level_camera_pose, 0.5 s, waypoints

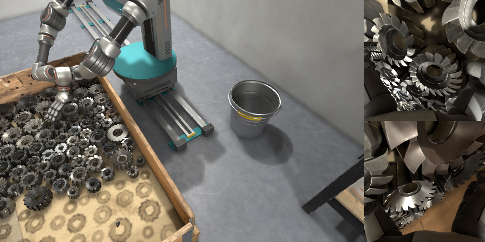R -616 919 1004, 40 85 33, 10 -40 91, 126, tips 0 -102 125, 23 100 130, 0 98 133, -23 100 130. L -659 928 833, -18 94 -29, 46 34 82, 126, tips 0 103 125, 23 -102 129, 0 -102 129, -23 -100 130. Base. Camera 960, 0 77 64, 100 1 0
R346730501540585533510460591126t500500500i500500500m500500500r500500500 L335732458482594471546534582126t500500500i500500500m500500500r500500500 B500500500

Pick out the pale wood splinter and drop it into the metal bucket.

Ri500502499m500505495r500502499 L335731458481594471545535582126i500499500m500499500r500498498
